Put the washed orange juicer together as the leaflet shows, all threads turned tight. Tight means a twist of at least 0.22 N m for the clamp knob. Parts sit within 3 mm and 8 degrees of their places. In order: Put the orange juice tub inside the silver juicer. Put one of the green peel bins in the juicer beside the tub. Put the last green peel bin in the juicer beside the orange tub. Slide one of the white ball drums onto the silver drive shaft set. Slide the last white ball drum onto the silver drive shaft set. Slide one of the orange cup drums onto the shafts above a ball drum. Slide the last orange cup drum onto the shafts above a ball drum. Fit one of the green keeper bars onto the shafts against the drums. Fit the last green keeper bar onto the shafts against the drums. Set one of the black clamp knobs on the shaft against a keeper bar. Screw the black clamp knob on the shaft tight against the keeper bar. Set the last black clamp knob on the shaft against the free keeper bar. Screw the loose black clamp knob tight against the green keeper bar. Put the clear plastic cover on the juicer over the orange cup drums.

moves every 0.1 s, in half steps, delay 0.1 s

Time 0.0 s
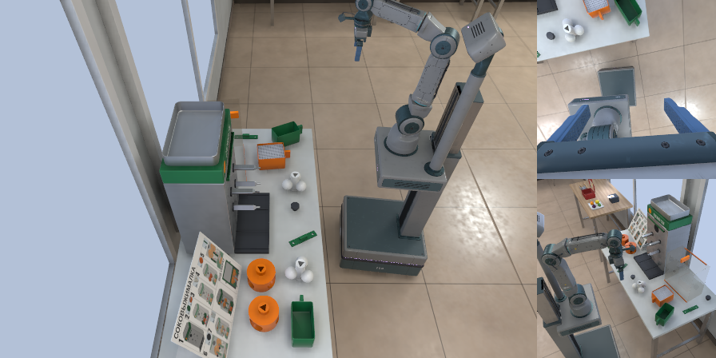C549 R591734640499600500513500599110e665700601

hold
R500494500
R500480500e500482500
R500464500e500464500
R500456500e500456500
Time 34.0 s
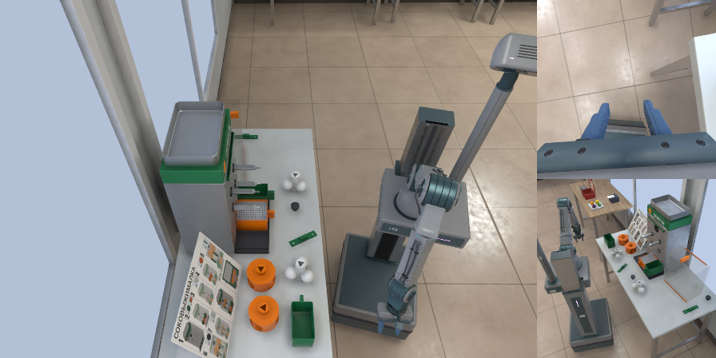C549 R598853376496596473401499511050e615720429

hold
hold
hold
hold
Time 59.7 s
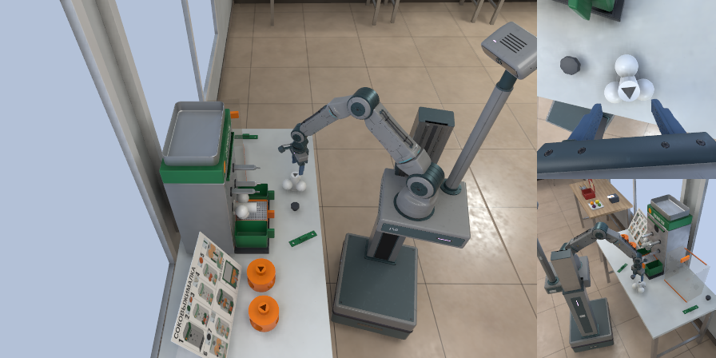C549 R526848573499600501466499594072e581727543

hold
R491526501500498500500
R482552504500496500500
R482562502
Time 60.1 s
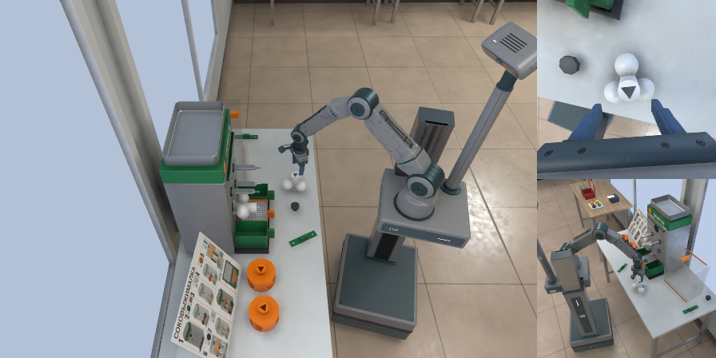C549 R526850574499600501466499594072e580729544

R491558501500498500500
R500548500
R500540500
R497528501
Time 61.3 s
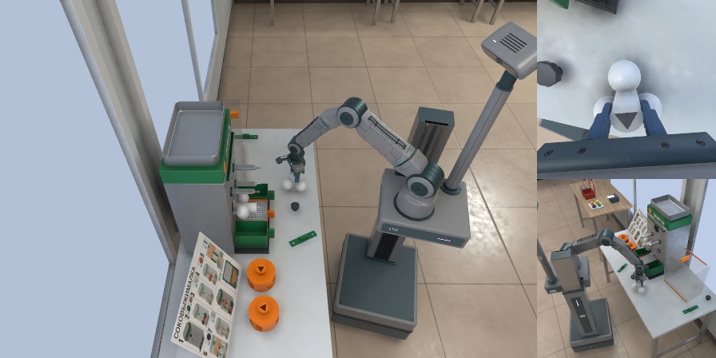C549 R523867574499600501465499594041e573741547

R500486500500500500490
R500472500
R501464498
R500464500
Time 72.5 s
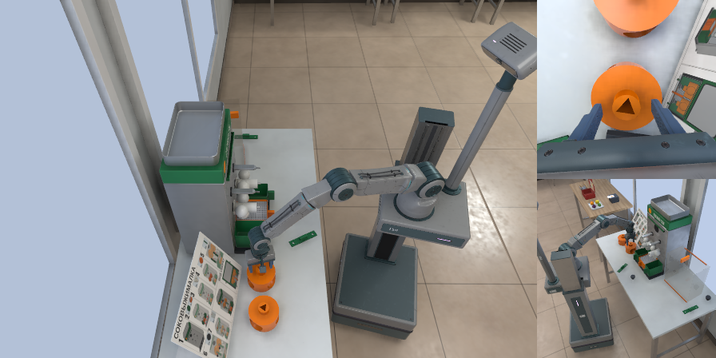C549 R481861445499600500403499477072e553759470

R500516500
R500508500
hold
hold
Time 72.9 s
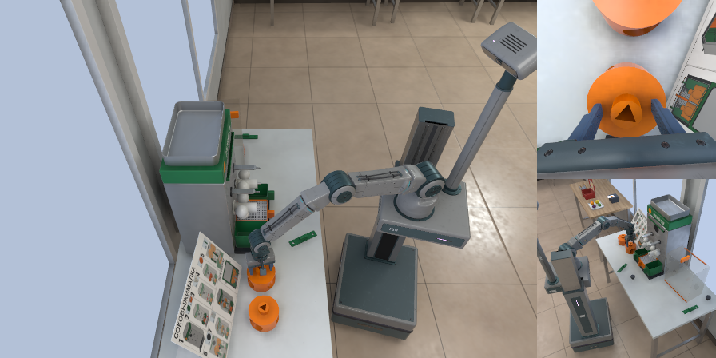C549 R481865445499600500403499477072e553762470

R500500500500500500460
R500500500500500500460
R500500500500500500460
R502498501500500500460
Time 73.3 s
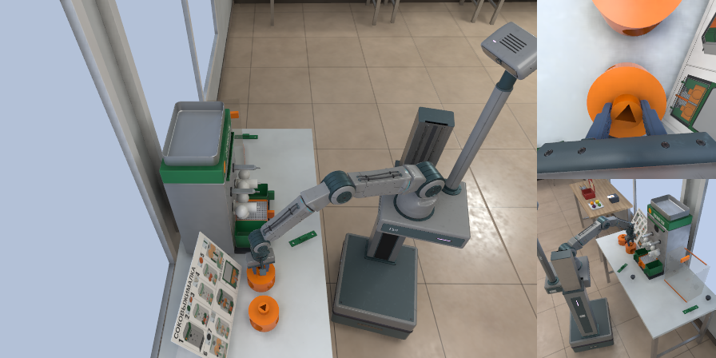C549 R481865445499600500403499477041e553762470

hold
hold
R500492500
R500478500
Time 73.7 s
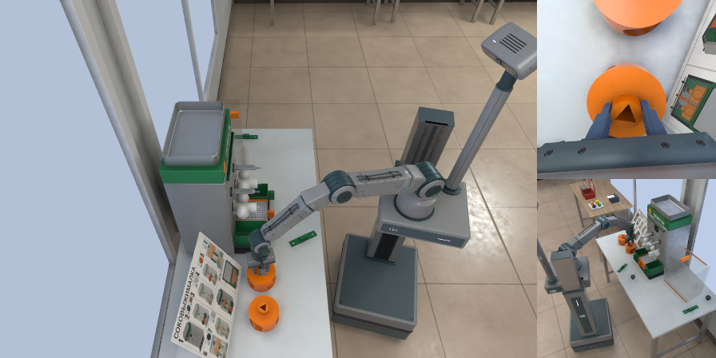C549 R482865445499600500403499477041e553761470

R500464500
R500460500
R500468500
R500484500
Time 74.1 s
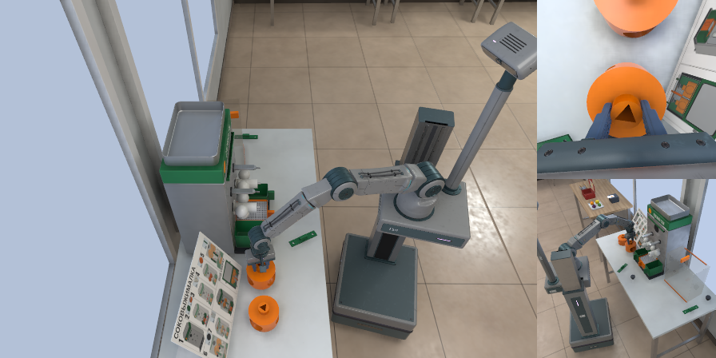C549 R481858445499600500403499477041e554757470

hold
hold
R504476501499502508500
R511452506496504518500
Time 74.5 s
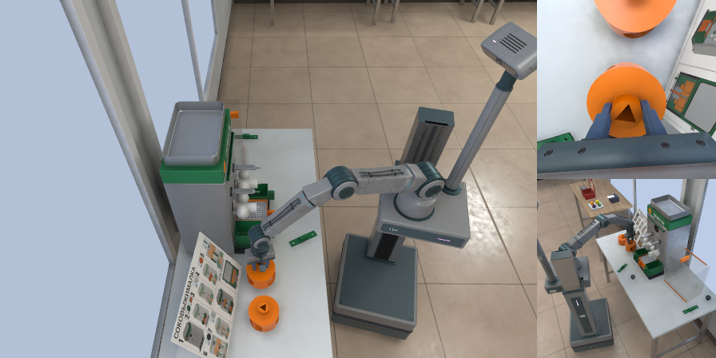C549 R481857445498600500403498477041e554756471

R526434515493506525500
R539430528492508529500
R546432539491510531500
R551436549491510533500
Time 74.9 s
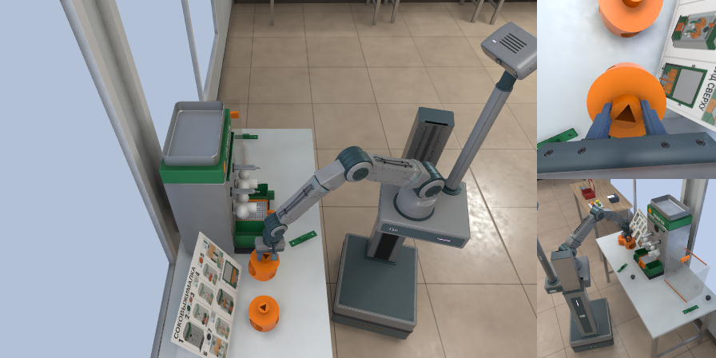C549 R487844449478597495404477483041e563735473

R551442560491510531500
R547446565491510531500
R543450570491508531500
R540454575491508533500
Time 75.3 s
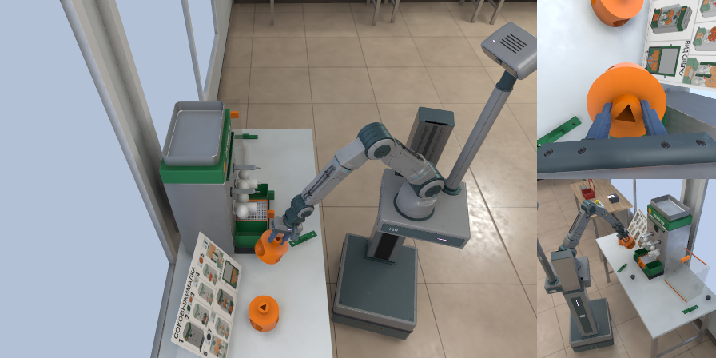C549 R498832462454588491412454492041e578715479

R536458580491510533500
R531460583493510533500
R526462583493510533500
R522464584491510533500e518484553
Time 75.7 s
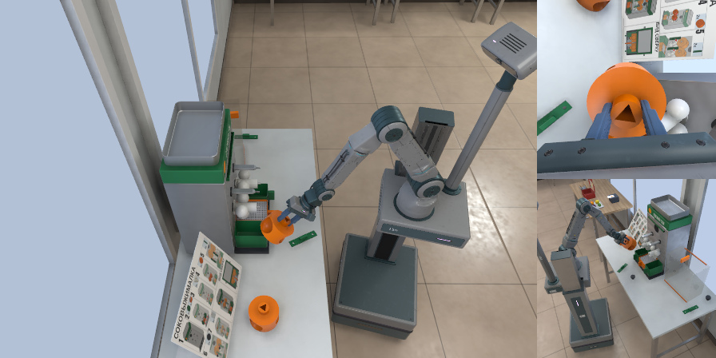C549 R506823479433574490426433501041e588705488

R517468584491510533500
R515470586493508533500
R512470582493508533500
R510472582493510533500
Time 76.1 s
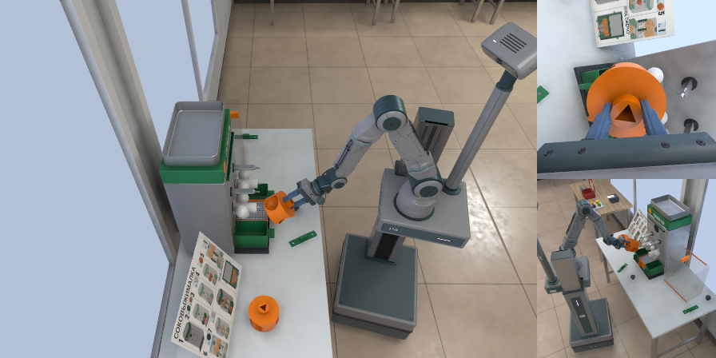C549 R510816498417554491445417510041e590703498

R505474582492510535500
R502474581494508536500
R500474580495508534500e470534555
R497474577493510533500e471536558
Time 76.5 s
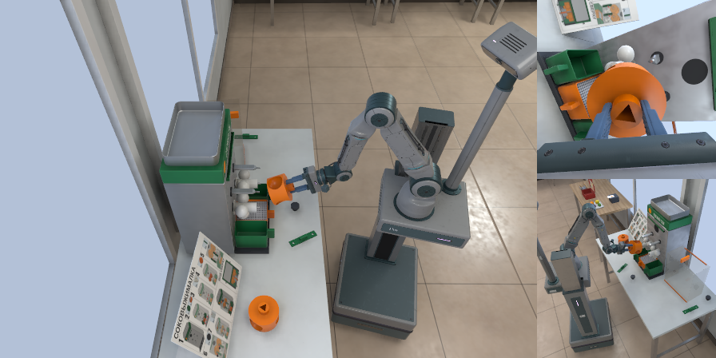C549 R511811515405531494468407518041e586707508

R490474577492510535500
R483476573495508534500
R477480553495506528500
R479482531495504521500
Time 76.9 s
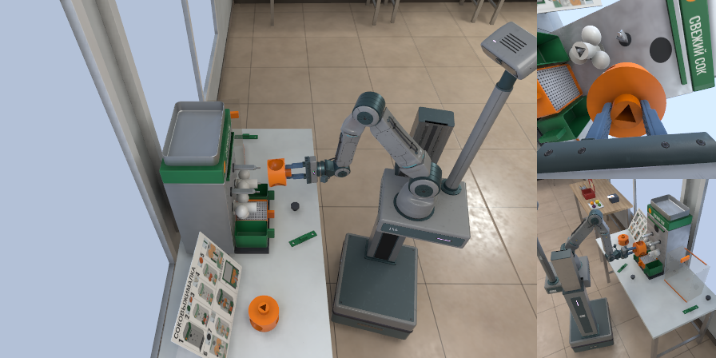C549 R509806532400507499493403524041e579715519

R487488513498502512500
R495496502501502504500
hold
R501498498499500502500
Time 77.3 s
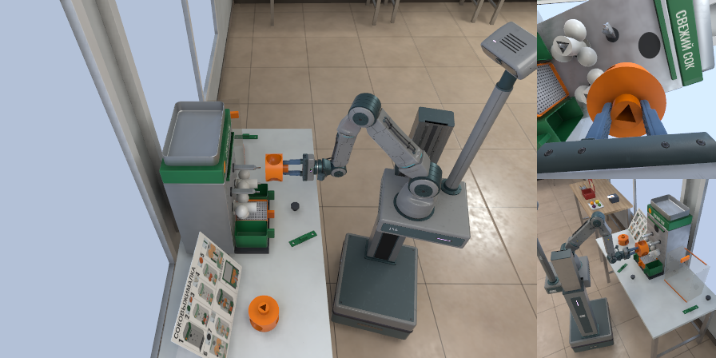C549 R506804534400500501500403525041e577718522

R498498499
R490498499
R480498497
R473498497
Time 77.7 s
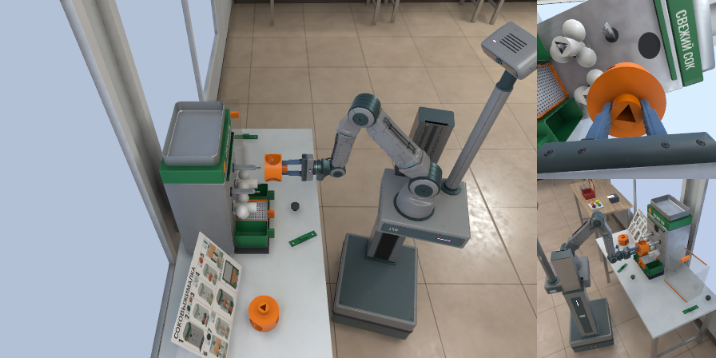C549 R505804534400500501500403525041e577718522

R473498499
R472498501
R473498499
R473498499
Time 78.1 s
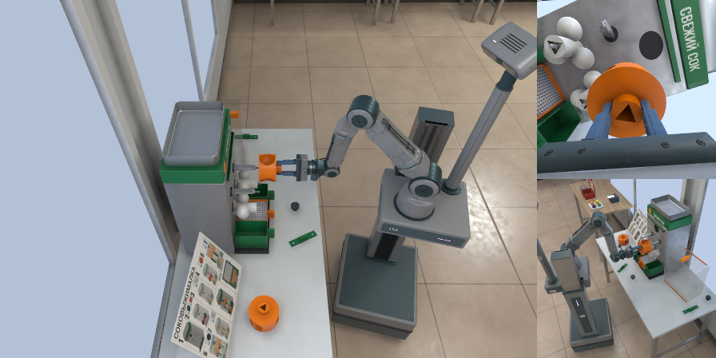C549 R499804534400500501500403525041e575719521

R473498499
R468498500
R462498500e493510502
R455498501e490512503
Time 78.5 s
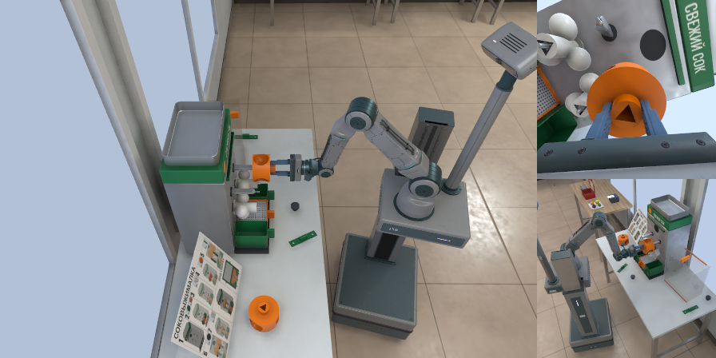C549 R492804534400500501500403525041e574721520

R451498502e487514500
R449498499
R449498499
R455498501
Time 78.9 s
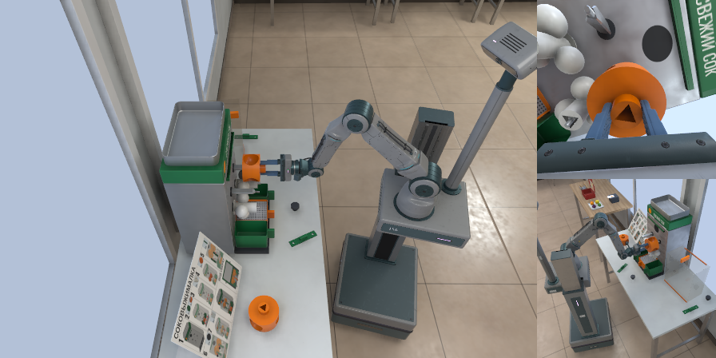C549 R481804534400500501500403525041e571723520

R464500500
R473498499
R482498498
R492498499
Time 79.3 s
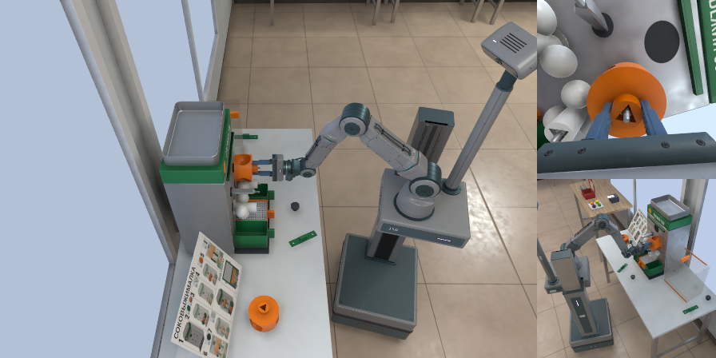C549 R473804534400500501500403525041e569726519

R497498501
hold
hold
R500500500500500500531
hold
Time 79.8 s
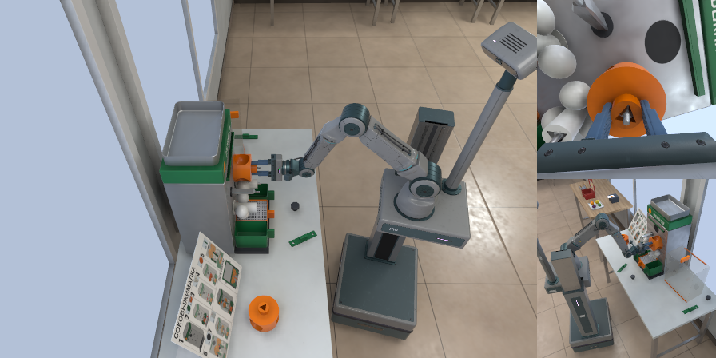C549 R472804534400500501500403525041e568726518

R500500500
hold
R517500500
R544500501
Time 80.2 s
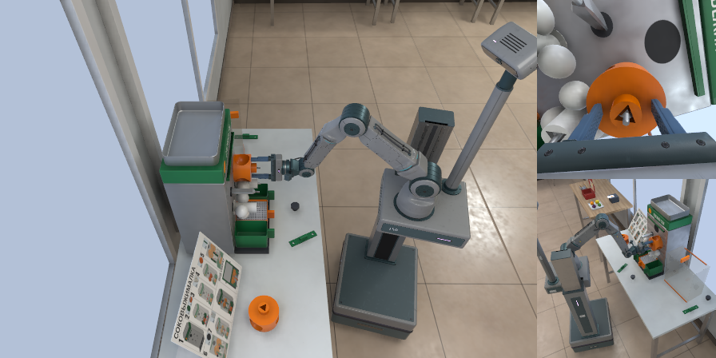C549 R472804534400500501500403525072e568726518

R563504488499500496500
R566508468494498487500e530464493
R556516441489498477500e532458481
R543528418487498470500e529460466
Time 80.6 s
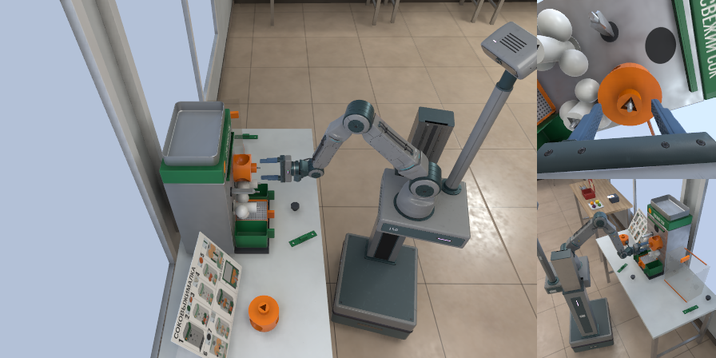C549 R484805531400504500496404527072e573721518

R533536399486496466500
R530540394485496465500
R528540395485498465500
R520542393485498465500
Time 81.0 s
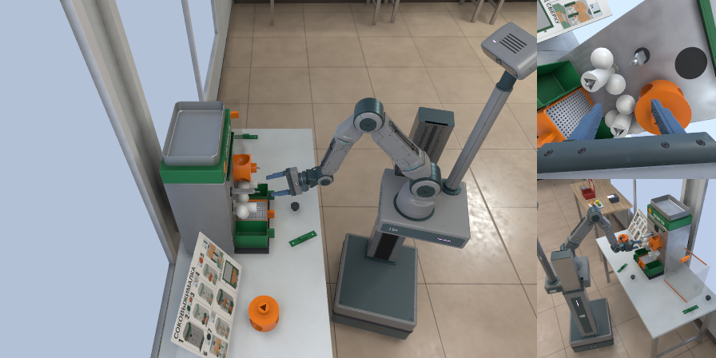C549 R492812511404528497473411537072e578714509

R510540391486496466500e506490460
R499538392486498468500e500496462
R492538394486498468500e493504459
R489540390486498468500e489510458
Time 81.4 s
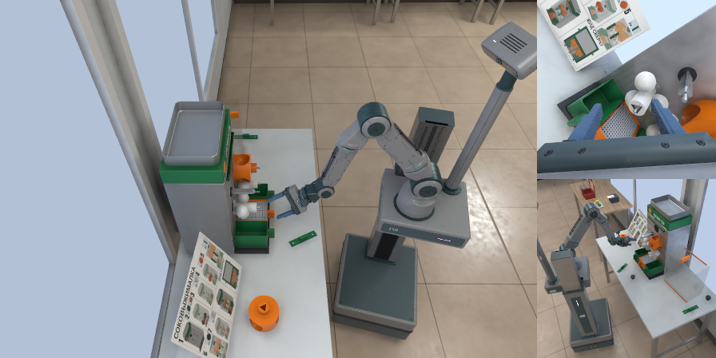C549 R494821488414550491452425546072e579711499

R489538392486498468500e485516459
R490538393488498468500e483520456
R490534393488500468500e483522452
R491534391488500468500
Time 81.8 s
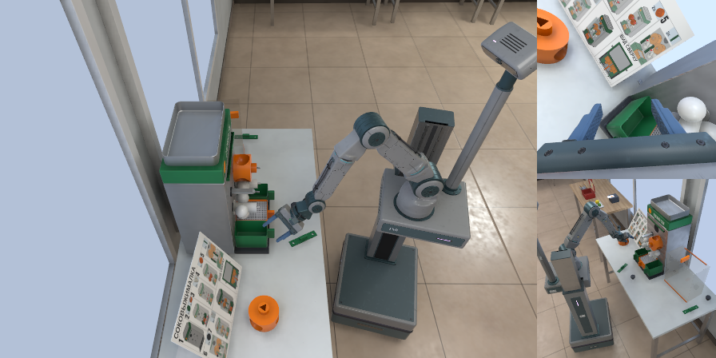C549 R492829464428568484435444552072e576715490

R490534393488500468500
R488536394487500470500
R489534392489500471500
R492534394489500471500
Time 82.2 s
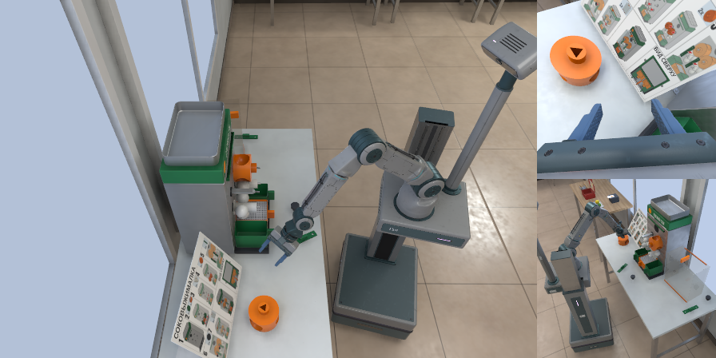C549 R489837441446581476425466556072e571722478

R496530391489502471500
R495528392489502471500
R495524403490500475500
R495522428492500480500
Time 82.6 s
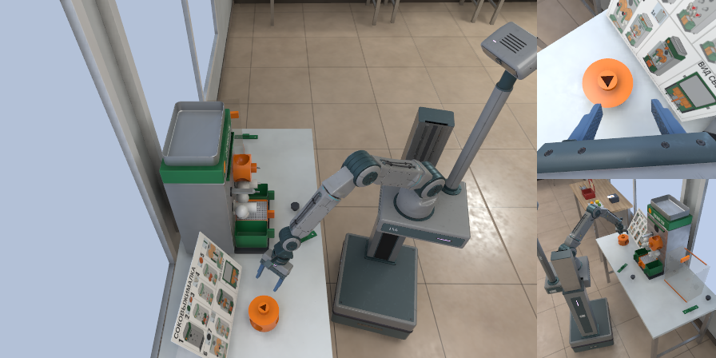C549 R487843417465589470420488559072e567734464

R496514456494502487500
R498506480
hold
hold
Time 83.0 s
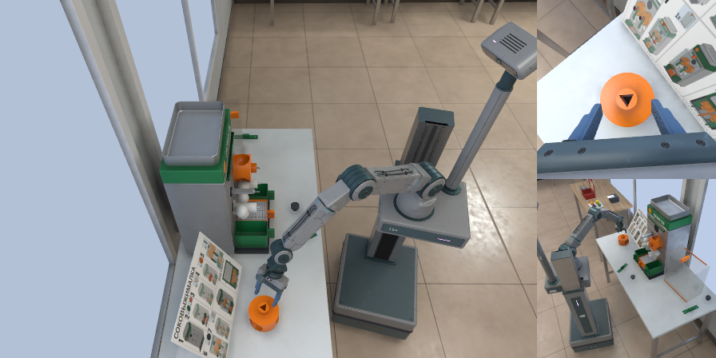C549 R486847406474590466420499560072e564742459

hold
hold
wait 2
R498500499
hold
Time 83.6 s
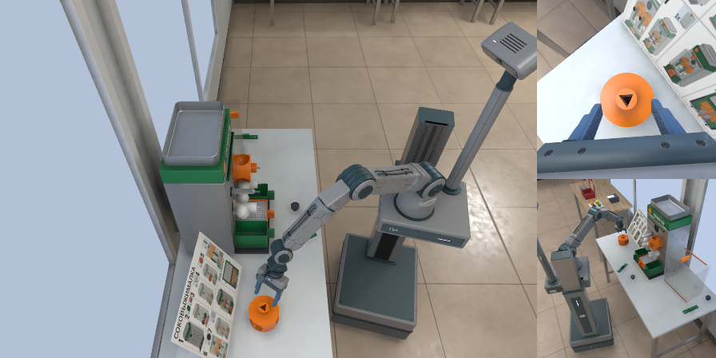C549 R486847406474590466420499560072e564742459

hold
hold
R499526497
R496552492
R493560489
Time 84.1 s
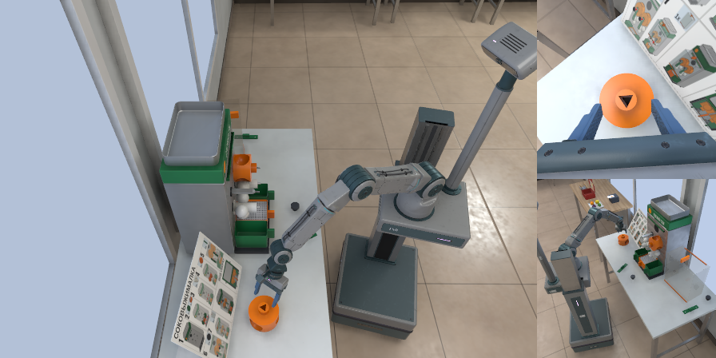C549 R486849406474590466420499560072e563744459

R494552487
R495542490
R494532494
R495522496
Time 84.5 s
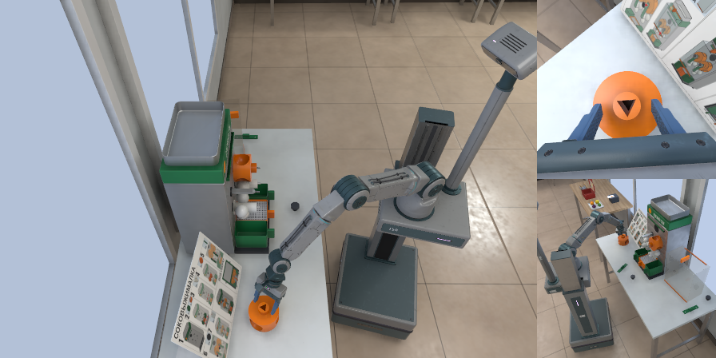C549 R485860403474590466420499560072e560754457

R497514497
R499508497
hold
hold
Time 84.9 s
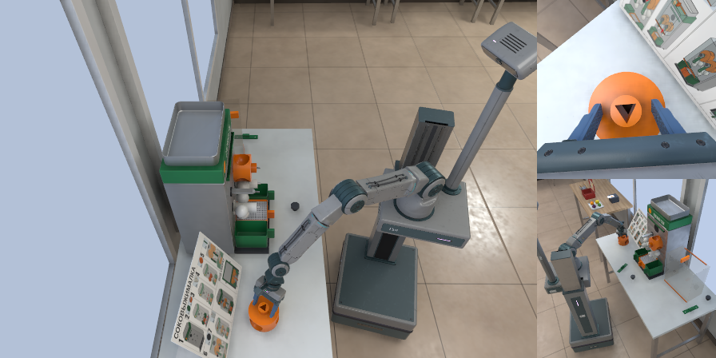C549 R484864402474590466420499560072e559757456

R500498500500500500460
R500500500500500500460
R500500500500500500460
R502500501500500500460
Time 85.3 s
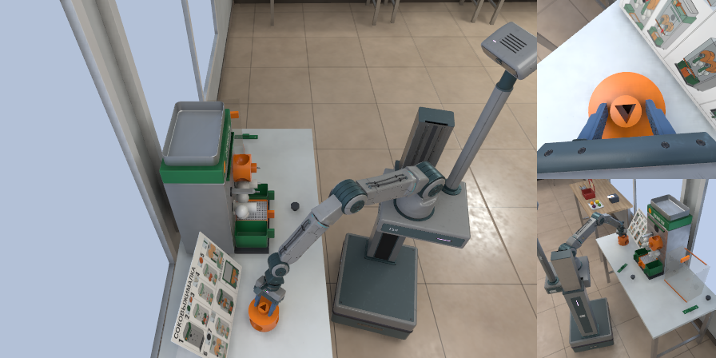C549 R484864402474590466420499560041e559757456

R502498501
R500486500
R500470500
R500460500
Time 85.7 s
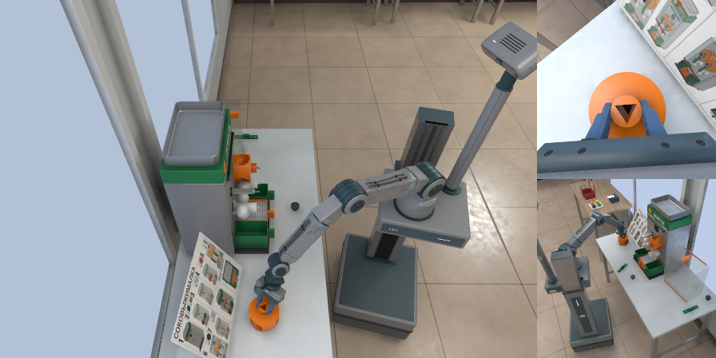C549 R484863402474590466420499560041e559756456

R502462501
R500476500
hold
hold
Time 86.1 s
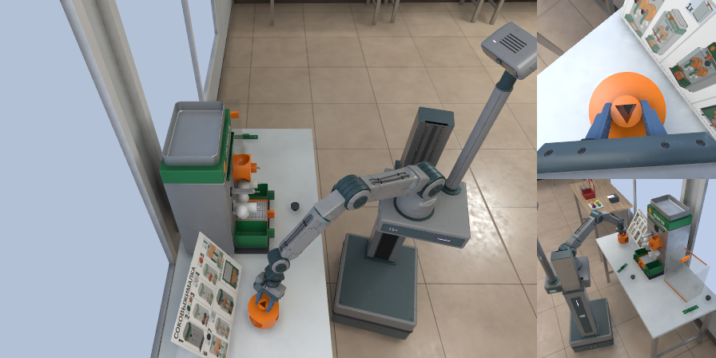C549 R484856403474590466420499560041e561752456

hold
R516490497499508497500
R534484493496518494500
R559484489494524492500
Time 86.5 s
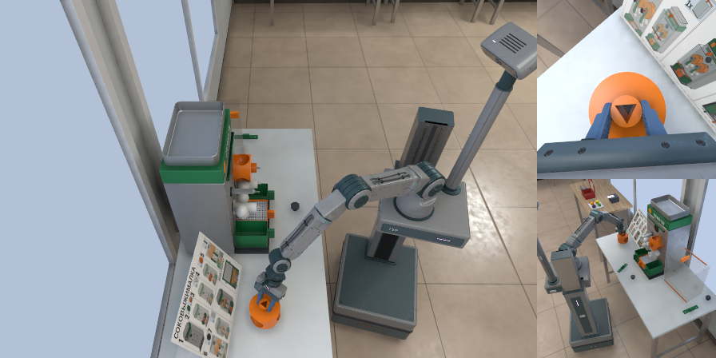C549 R486856402474590466422501563041e562750456

R576488488494530487500
R590486485494532487500
R597482483493530489500
R600484482493528489500
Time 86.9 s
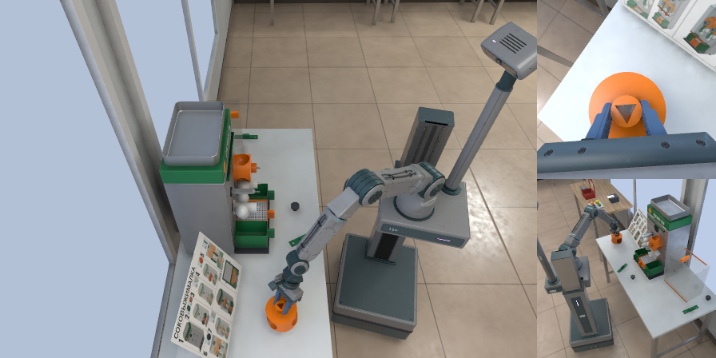C549 R503853399474591467439510578041e569740452

R599486483494528487500
R601490484493528489500
R603492485493528489500
R603490485493528489500
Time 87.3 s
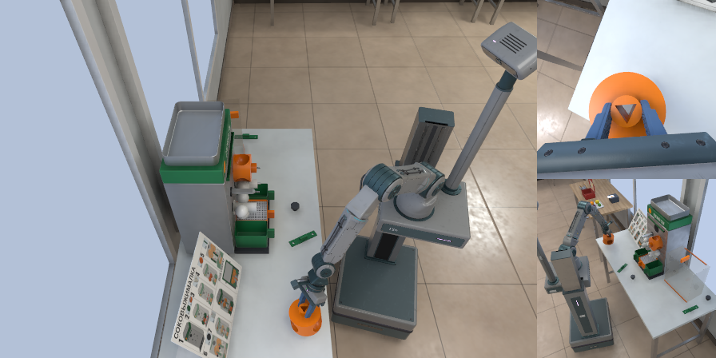C549 R525851395474591468458519589041e580729448

R600486482493526489500
R601488484493526491500
R602492487491526490500
R602494487491526490500
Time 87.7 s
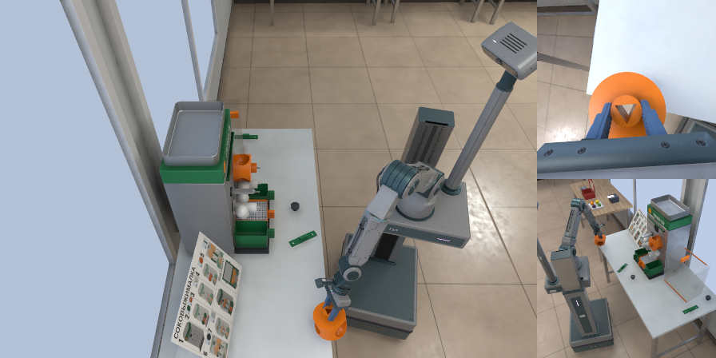C549 R547849391474591468479527594041e590721444

R599494488491526490500e520482503
R601488490491526490500e518480508
R594480492491524490500e521478512
R575488492493518491500
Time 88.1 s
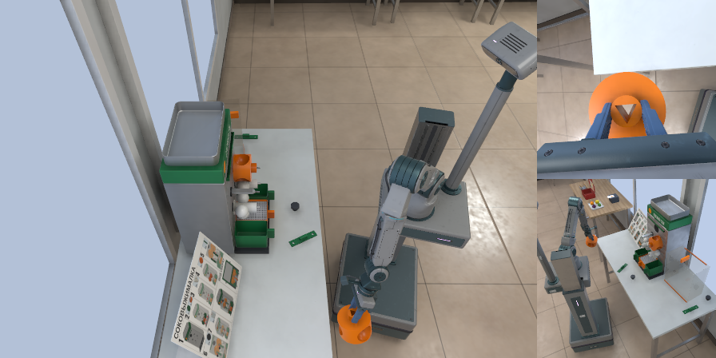C549 R569847389473590466500535594041e596716445

R554500491494514494500
R528504493
hold
hold
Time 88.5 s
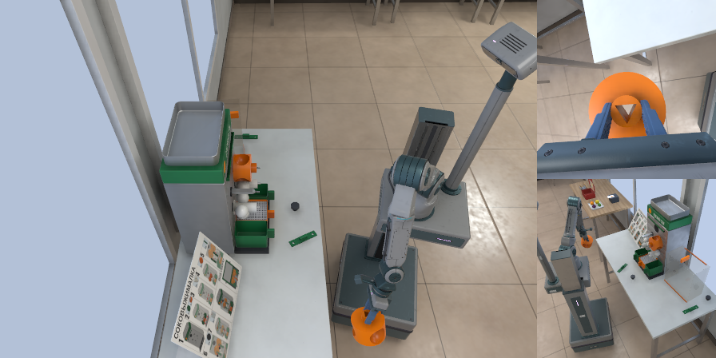C549 R578847387474590466509538592041e598715445

R500498500
hold
B496500496
B488500490
B479500482
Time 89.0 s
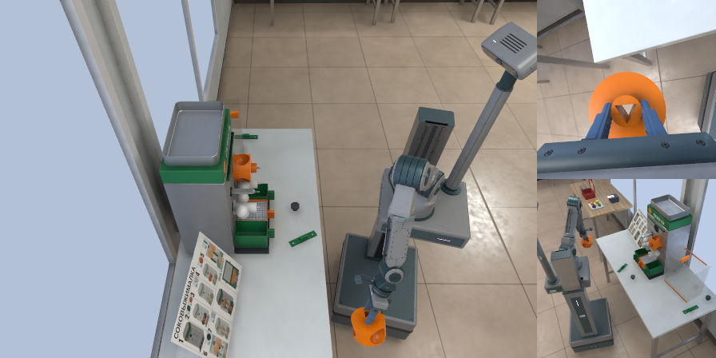C549 R578847387474590466509538592041e598715446

B471501475
R499496504 B463501468
B456502463
R499496502 B449502458
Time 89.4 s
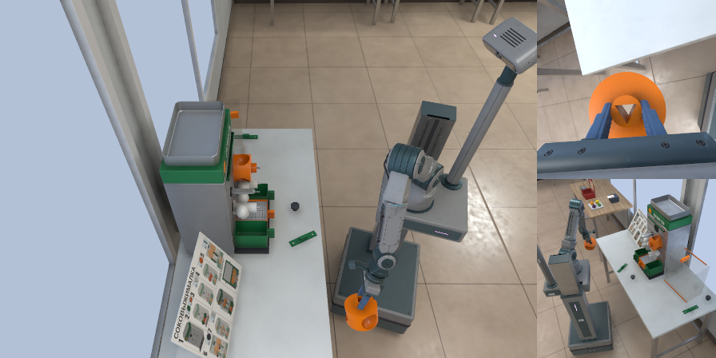C549 R573847404472590468515538591041e597715461

R500498502498502500500 B444502454
B439503451
B435503446
B432504444
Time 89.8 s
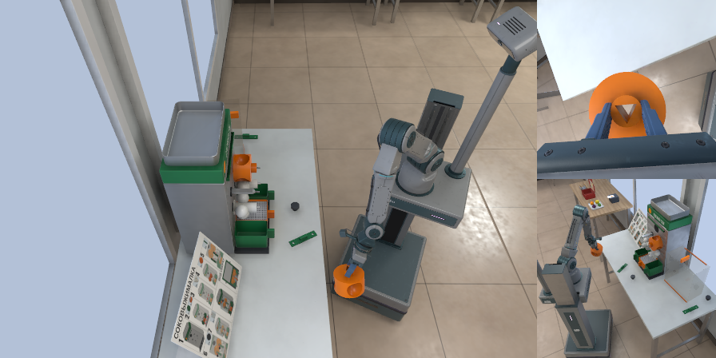C549 R567847438467590471528538588041e598716491

B431504443
B430504442
B430504444
B431504445
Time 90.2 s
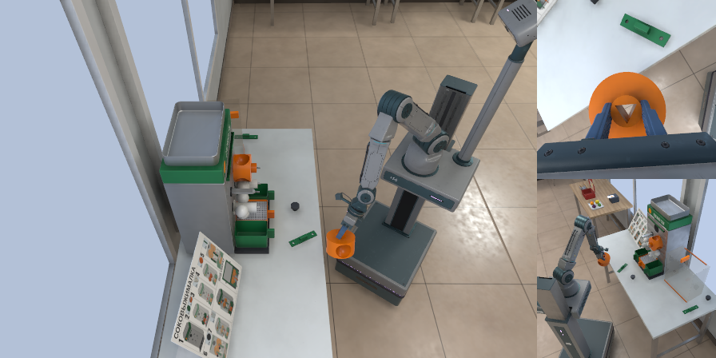C549 R566847481463590478544538582041e605716528

B434504446
B437504449
B441503453
B446503458
